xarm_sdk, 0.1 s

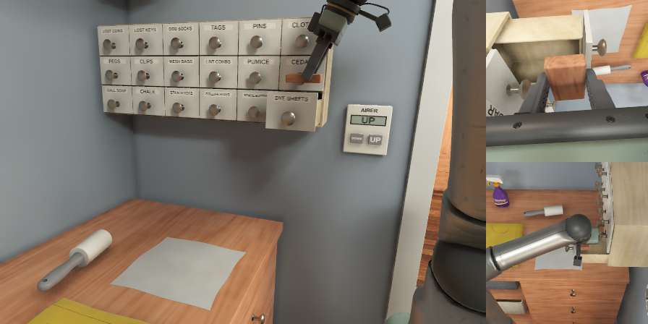R 322 -248 464, 40 -6 -91, 1 100 -7, 44. Camera 233 473 433, 30 -92 -23, -95 -32 3
arm.set_servo_cartesian([321.9, -247.5, 463.9, -175.8, 23.6, -178.8])
arm.set_gripper_position(340)

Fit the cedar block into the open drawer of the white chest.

arm.set_servo_cartesian([332.8, -259.3, 441.9, -175.4, 23.5, -178.7])
arm.set_gripper_position(262)
